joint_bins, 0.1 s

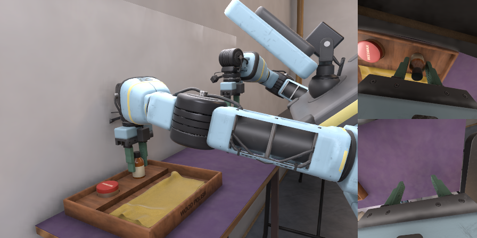R joints 153 62 -83 114 -66 111 -108, 437 -310 152, 0 0 -100, -25 -97 0, 70. L joints 142 4 -96 47 104 -96 28, 664 63 60, -1 0 -100, -26 -97 1, 42. Torso joints 220. Base. Camera 289 733 327, 33 -93 -18, -94 -32 -6

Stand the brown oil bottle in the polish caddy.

128 128 128 128 128 128 128 162 128 128 128 128 128 128 128 135 128 128 128 128
